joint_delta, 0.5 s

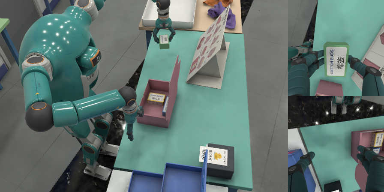R joints 102 79 -92 110 107 -68 -42, 443 -239 158, 0 17 -99, -1 99 17, 109, tips 0 -64 146, 12 62 147, -12 62 147. L joints 99 94 -96 112 100 -72 -127, 411 384 145, 0 1 -100, 96 29 1, 50, tips 0 34 145, 12 -34 146, -12 -33 147. Torso joints 469. Base. Camera 742 -888 1139, -24 62 -75, 95 29 -6

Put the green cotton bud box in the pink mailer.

R502502501502500499501501t500499500i500500500m500500500 L575347527529521464927485t500490498i500508499m500508499 T499 B500500500
